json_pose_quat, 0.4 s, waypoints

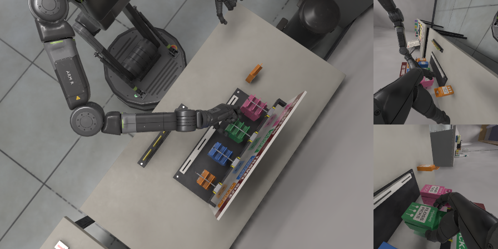R 618 -119 184, 75 2 -66, -2 100 0, 64, tips 15 7 124, 24 86 125, 6 86 125, -10 41 62, -22 40 56. L 359 242 201, 66 0 -75, 0 100 0, 96, tips 15 12 123, 24 -106 124, 7 -107 125, -10 -40 65, -21 -39 59. Base. Camera 572 -341 1302, -8 11 -99, 80 60 0
{"right": {"position": [0.618, -0.119, 0.184], "rotation": [0.411, -0.010, 0.912, 0.005], "gripper": 0.064, "thumb": [0.015, 0.007, 0.124], "index": [0.024, 0.086, 0.125], "middle": [0.006, 0.086, 0.125], "ring": [-0.010, 0.041, 0.062], "little": [-0.022, 0.040, 0.056]}, "left": {"position": [0.359, 0.242, 0.201], "rotation": [0.352, 0.000, 0.936, -0.001], "gripper": 0.096, "thumb": [0.015, 0.012, 0.123], "index": [0.024, -0.106, 0.124], "middle": [0.007, -0.107, 0.125], "ring": [-0.010, -0.040, 0.065], "little": [-0.021, -0.039, 0.059]}, "base": [0.000, 0.000, 0.000]}

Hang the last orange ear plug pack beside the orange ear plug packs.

{"right": {"position": [0.579, -0.076, 0.197], "rotation": [0.411, -0.006, 0.911, 0.003], "gripper": 0.070, "thumb": [0.015, 0.004, 0.124], "index": [0.024, 0.089, 0.125], "middle": [0.006, 0.089, 0.125], "ring": [-0.010, 0.041, 0.065], "little": [-0.022, 0.040, 0.058]}, "left": {"position": [0.358, 0.242, 0.202], "rotation": [0.353, 0.000, 0.936, -0.001], "thumb": [0.016, 0.012, 0.123], "middle": [0.007, -0.106, 0.125], "ring": [-0.010, -0.040, 0.066], "little": [-0.021, -0.039, 0.060]}}
